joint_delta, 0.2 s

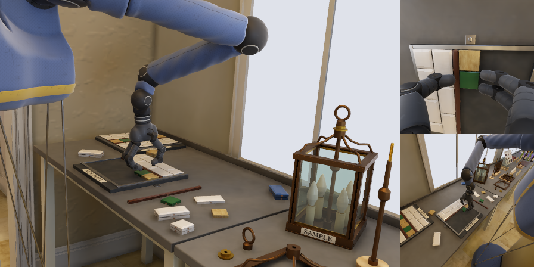R joints 78 37 -117 125 -68 -34 17, 511 -168 51, 11 -4 -99, -92 37 -12, 46, tips 0 -35 159, 15 34 160, -15 34 160. Torso joints 855. Base. Camera -725 -1179 553, 83 52 -22, 54 -84 6

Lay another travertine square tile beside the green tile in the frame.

R506547499517505511500501t500500500i500500500m500501500 B500500500
